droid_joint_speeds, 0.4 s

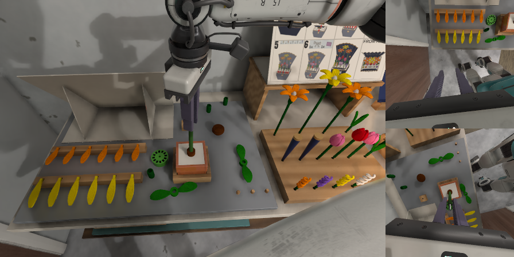R joints 105 36 -96 106 -77 90 -158, 430 -137 1000, 0 0 -100, -73 68 0, 18. L joints 159 62 -135 121 -57 93 38, 335 300 1103, 0 0 -100, -17 -99 0, 38. Torso joints 367. Base. Head -22 49. Camera 142 -29 1333, 61 -24 -76, -37 -93 0

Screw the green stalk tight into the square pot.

[-0.01, 0.01, 0.02, 0.00, -0.01, 0.01, -0.18, 1.00, 0.00, 0.00, 0.00, 0.00, 0.00, 0.00, 0.00, 0.70, 0.000, 0.000, 0.000, 0.000, 0.00, 0.00]
